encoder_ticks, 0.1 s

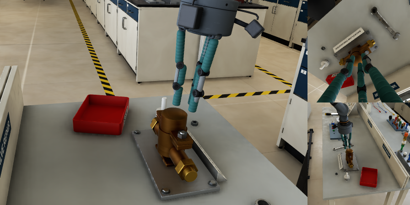R joints -28 19 33 104 -10 41 -11, 601 140 148, 12 3 -99, -14 99 1, 26. Torso joints 811. Camera 837 646 396, -28 -86 -42, -96 29 6
1727,2268,2427,3233,1939,2515,1927,26,811

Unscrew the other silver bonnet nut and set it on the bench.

1732,2227,2511,3066,1878,2687,1983,26,811
